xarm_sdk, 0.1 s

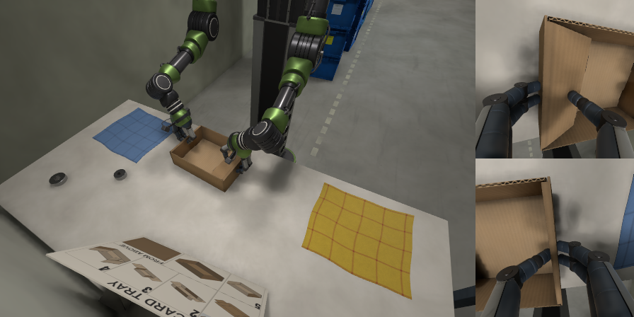R 530 -75 65, 0 -1 -100, 1 -100 1, 4, tips 0 -11 143, 12 10 145, -12 10 145. L 528 159 63, 1 -24 -97, 0 -97 24, 40, tips 0 28 145, 12 -29 146, -12 -29 146. Base. Camera 947 469 693, -54 -37 -76, -55 83 -2
right.set_servo_cartesian([530.2, -75.2, 64.9, 179.6, 0.1, 0.4])
right.set_gripper_position(25)
right.move_thumb(0.0, -10.9, 143.2)
right.move_index(11.5, 9.8, 145.0)
right.move_middle(-11.5, 9.9, 145.0)
left.set_servo_cartesian([528.2, 159.2, 63.2, 166.1, -0.4, 0.0])
left.set_gripper_position(270)
left.move_thumb(0.0, 28.4, 144.7)
left.move_index(11.5, -28.9, 145.9)
left.move_middle(-11.5, -28.7, 146.0)
base.move(0.0, 0.0, 0.0)

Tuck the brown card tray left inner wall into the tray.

right.set_servo_cartesian([530.0, -74.6, 63.3, 179.7, 0.2, 0.4])
right.set_gripper_position(0)
right.move_thumb(0.0, 8.0, 134.1)
right.move_index(11.5, -5.5, 138.4)
right.move_middle(-11.5, -6.0, 137.2)
left.set_servo_cartesian([527.7, 157.6, 53.4, 169.7, -0.3, 0.0])
left.set_gripper_position(156)
left.move_thumb(0.0, 24.0, 143.8)
left.move_index(11.5, -25.8, 145.4)
left.move_middle(-11.5, -24.3, 145.4)
